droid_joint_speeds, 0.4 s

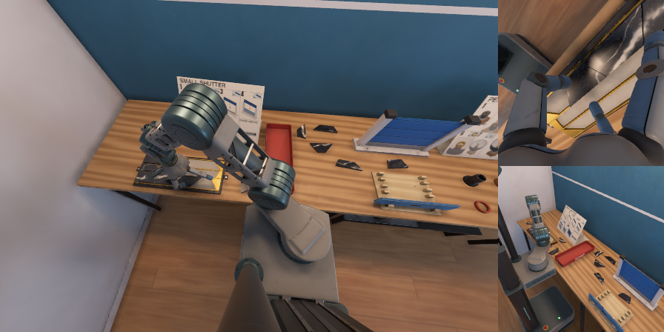R joints -47 -29 34 107 1 39 75, 277 493 829, 2 0 -100, 100 -1 2, 53, tips 0 -37 157, 123 0 139, 0 36 157, -124 0 139. Torso joints 582. Base. Head 6 63. Camera 3 170 1534, 45 4 -89, 10 -100 0

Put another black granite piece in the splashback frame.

[0.27, -0.20, -0.77, 0.71, 0.24, -0.15, -0.20, 0.67, 0.000, 0.002, 0.005, 0.004, 0.000, 0.000, 0.000, 0.005, 0.002, -0.004, 0.000, -0.004, 0.000, 0.000, 0.000, 0.000, 0.00, 0.00]
